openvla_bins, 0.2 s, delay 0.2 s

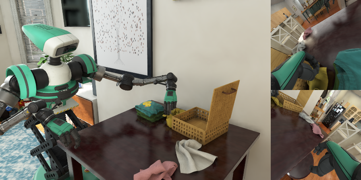R -284 242 939, 19 93 30, 91 -5 -41, 43, tips 15 18 125, 24 76 125, 6 76 126, -10 41 66, -22 39 60. L 195 139 1293, 2 96 28, 24 -28 93, 0, tips 16 -46 121, 23 -54 123, 6 -56 123, -10 -43 56, -22 -41 51. Camera 1352, -3 -95 -32

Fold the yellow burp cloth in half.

130 123 127 139 132 127 116 128 128 128 128 128 128 128 128 128 128 128 128 128 128 128 129 99 116 119 115 123 0 128 127 128 128 128 128 128 128 128 128 128 128 128 128 128
